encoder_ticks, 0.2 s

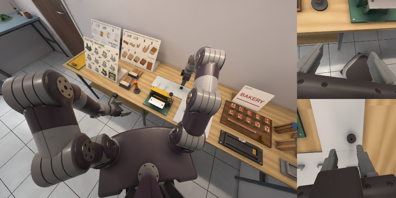R joints 24 39 20 75 1 45 -84, 503 -381 111, 3 0 -100, 86 -50 3, 42. L joints 10 -9 52 127 105 35 15, 326 110 131, 36 -50 -79, -80 -60 1, 94. Torso joints 706. Base. Camera 9 -11 758, 50 -7 -86, -15 -99 0
2318,2494,2272,2897,2057,2556,1091,42,2162,1948,2645,3498,3243,2445,2217,94,706,0,0,2048

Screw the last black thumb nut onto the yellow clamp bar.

2327,2581,2249,2819,2051,2592,971,42,2162,1947,2645,3500,3243,2445,2216,94,706,0,0,2048
